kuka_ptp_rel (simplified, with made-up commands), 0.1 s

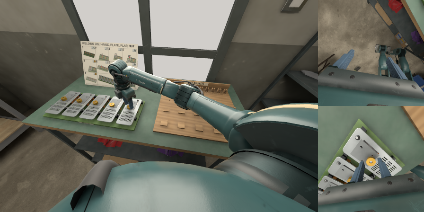R joints 66 10 -59 67 -123 104 117, 549 -60 65, 0 0 -100, -94 -34 0, 38. L joints 138 83 -120 130 -74 100 44, 310 331 209, 0 0 -100, -5 -100 0, 94. Torso joints 372. Base. Head -25 46. Camera 103 -34 481, 63 -30 -72, -43 -90 0

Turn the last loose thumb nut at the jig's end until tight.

R: PTP_REL {A1 1.85, A2 3.77, A3 -2.29, A4 4.82, A5 4.58, A6 0.44, A7 2.66}
L: PTP_REL {A1 -0.02, A2 -0.03, A3 -0.01, A4 0.06, A5 -0.02, A6 -0.04, A7 0.07}
